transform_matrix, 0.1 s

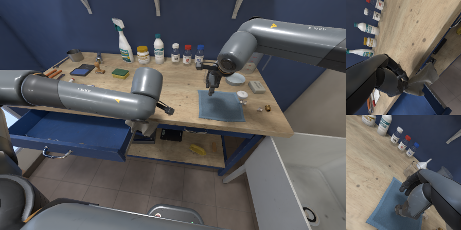R 589 -88 288, 0 -1 -100, 100 1 0, 35, tips 17 21 123, 26 72 125, 6 72 125, -15 72 121. L 449 188 238, -18 47 -86, -98 0 21, 0, tips 17 -43 122, 24 -58 125, 6 -57 124, -13 -52 121. Camera 127 11 627, 65 9 -76, 14 -99 0
right matrix: -0.006 1.000 -0.001 0.589 1.000 0.006 -0.005 -0.088 -0.005 -0.001 -1.000 0.288; gripper: 0.035; thumb: 0.017 0.021 0.123; index: 0.026 0.072 0.125; middle: 0.006 0.072 0.125; ring: -0.015 0.072 0.121
left matrix: -0.100 -0.978 -0.184 0.449 -0.882 0.002 0.472 0.188 -0.461 0.209 -0.862 0.238; gripper: 0.000; thumb: 0.017 -0.043 0.122; index: 0.024 -0.058 0.125; middle: 0.006 -0.057 0.124; ring: -0.013 -0.052 0.121

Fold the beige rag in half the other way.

right matrix: -0.007 1.000 0.000 0.589 1.000 0.007 -0.002 -0.088 -0.002 0.000 -1.000 0.288; thumb: 0.017 0.022 0.123; index: 0.025 0.072 0.125; ring: -0.015 0.073 0.121
left matrix: -0.100 -0.978 -0.184 0.451 -0.882 0.002 0.472 0.188 -0.461 0.209 -0.862 0.232; thumb: 0.018 -0.050 0.119; index: 0.023 -0.051 0.122; middle: 0.006 -0.055 0.123
